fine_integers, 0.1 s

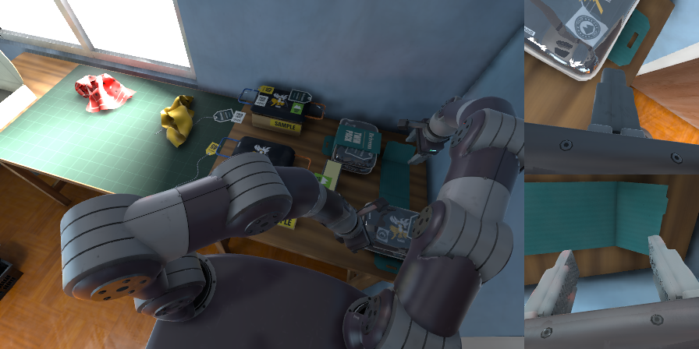R 623 -343 123, 25 -1 -97, 96 13 25, 70. L 285 -209 106, 7 -61 -79, -94 -30 15, 0. Base. Camera 10 16 779, 53 12 -84, 23 -97 0
62315,-34271,12304,19394,22024,2350,7000,28484,-20931,10606,21252,-14685,5891,0,0,0,0

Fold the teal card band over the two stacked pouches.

65893,-34593,9960,20734,20434,2691,7000,27151,-23786,7830,21236,-14536,5860,0,-4,-3,-1
